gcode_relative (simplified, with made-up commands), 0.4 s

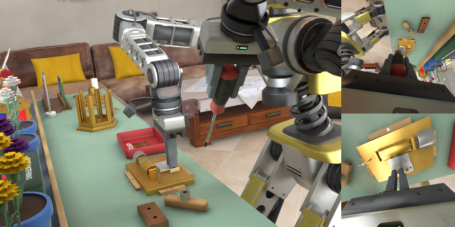R 349 4 37, -1 0 -100, -11 -99 0, 8. L 328 225 241, 0 -53 -85, 97 -21 13, 29. Base. Camera 648 797 388, -35 -90 -27, -92 38 -9

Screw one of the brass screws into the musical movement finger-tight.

T1 G91 G1 X-0.9 Y0.3 Z0.0 A-0.1 B-0.2 C-49.5 S6.7
T2 G91 G1 X0.0 Y0.0 Z0.0 A0.0 B0.0 C0.0 S18.8
